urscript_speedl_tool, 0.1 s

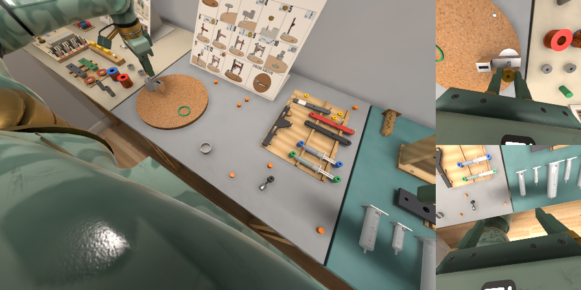R 307 181 -8, 0 100 0, 82 0 -57, 110. L -257 355 491, -1 100 1, -65 -2 76, 26. Base. Head 34 63. Camera 437, 0 89 45, 100 0 0

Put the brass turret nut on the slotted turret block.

speedl(in_tool([0.000, 0.000, 0.000, 0.00, 0.00, 0.00]), a=5) # right
rq_move(0) # right
speedl(in_tool([0.067, -0.003, 0.027, 0.06, -0.06, 0.00]), a=5) # left
rq_move(254) # left
set_base([0.000, 0.000, 0.00])
set_head([0.00, 0.00])
